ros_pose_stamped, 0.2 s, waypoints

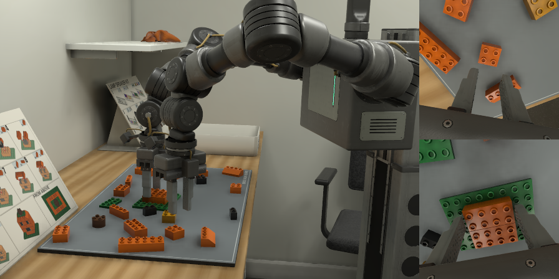R 597 -14 827, 0 0 -100, -39 -92 0, 67. L 550 250 866, 0 0 -100, -85 -53 0, 30. Base. Camera 669 1331 1242, -16 -97 -20, -99 16 2
right_pose: {position: {x: 0.5972, y: -0.0143, z: 0.8275}, orientation: {x: 0.980, y: -0.200, z: 0.002, w: 0.001}}
right_gripper: {position: 0.0665}
left_pose: {position: {x: 0.5498, y: 0.2497, z: 0.8663}, orientation: {x: -0.874, y: 0.486, z: -0.001, w: 0.001}}
left_gripper: {position: 0.0295}
base: {forward: 0.0000, left: 0.0000, turn_left: 0.000}

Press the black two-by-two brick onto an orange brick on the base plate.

right_pose: {position: {x: 0.5970, y: -0.0143, z: 0.8279}, orientation: {x: 0.980, y: -0.200, z: 0.001, w: 0.001}}
left_pose: {position: {x: 0.5499, y: 0.2497, z: 0.8660}, orientation: {x: -0.874, y: 0.486, z: -0.001, w: 0.001}}
